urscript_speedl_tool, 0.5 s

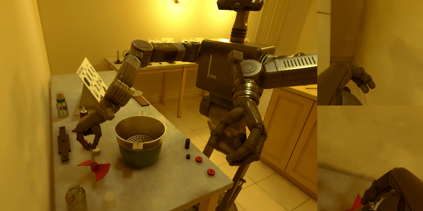R -217 430 554, 0 100 0, -100 0 -9, 2, tips 16 38 124, 24 54 125, 6 56 126, -10 40 61, -21 40 55. L 149 253 331, -69 64 -35, -45 0 89, 44, tips 15 -17 124, 24 -76 125, 6 -77 125, -10 -40 66, -22 -40 59. Base. Camera 584, 2 43 90, 100 -5 0

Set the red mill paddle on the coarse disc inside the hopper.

speedl(in_tool([-0.004, -0.005, -0.048, 0.00, 0.00, 0.00]), a=5) # right
rq_move(255) # right
set_thumb([0.000, 0.000, 0.000]) # right
set_index([0.000, 0.000, 0.000]) # right
set_middle([0.000, 0.000, 0.000]) # right
set_ring([0.000, 0.001, -0.003]) # right
set_little([0.000, 0.002, -0.004]) # right
speedl(in_tool([0.000, 0.000, 0.001, 0.00, 0.00, 0.00]), a=5) # left
rq_move(138) # left
set_thumb([0.000, 0.000, 0.000]) # left
set_index([0.000, 0.000, 0.000]) # left
set_middle([0.000, 0.000, 0.000]) # left
set_ring([0.000, 0.000, 0.000]) # left
set_little([0.000, 0.000, 0.000]) # left
set_base([0.000, 0.000, 0.000])
